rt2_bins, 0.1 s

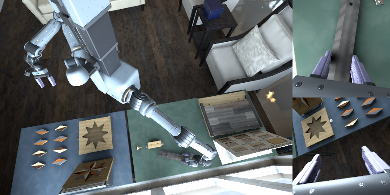R 293 -435 342, 35 45 -82, 56 -80 -20, 94. L 111 700 20, 21 -46 -86, -91 -41 0, 47. Base. Camera 301 523 1331, -31 -26 -91, -58 82 -4

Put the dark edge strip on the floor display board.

0 128 128 128 128 128 128 0 128 127 139 128 128 128 156 128 128 128
